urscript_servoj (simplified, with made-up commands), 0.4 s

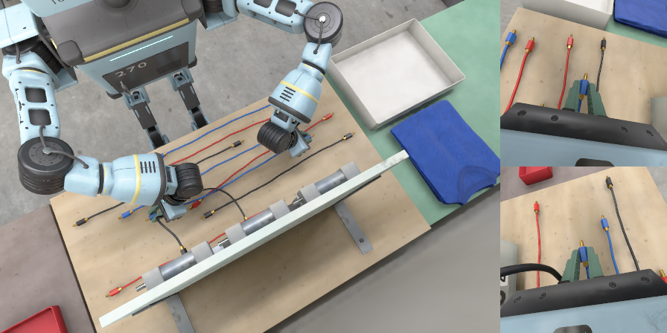R joints 123 10 -124 88 -90 99 -17, 498 -183 927, 2 -67 -74, -100 -1 -1, 15. L joints 122 38 -123 101 -106 100 -27, 492 353 927, 0 67 -74, 100 1 0, 15. Torso joints 447. Base. Camera 744 -18 1853, -26 17 -95, 47 88 3
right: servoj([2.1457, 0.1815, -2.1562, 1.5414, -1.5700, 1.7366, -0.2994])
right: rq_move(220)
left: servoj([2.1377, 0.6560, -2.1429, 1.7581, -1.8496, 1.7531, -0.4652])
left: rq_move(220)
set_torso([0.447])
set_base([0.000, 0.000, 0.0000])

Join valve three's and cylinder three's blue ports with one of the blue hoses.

right: servoj([2.2100, 0.2286, -2.1375, 1.8233, -1.4963, 1.7590, -0.0872])
right: rq_move(255)
left: servoj([2.1878, 0.7547, -2.1456, 2.0417, -1.8141, 1.8373, -0.3000])
left: rq_move(255)
set_base([0.000, 0.000, 0.0003])
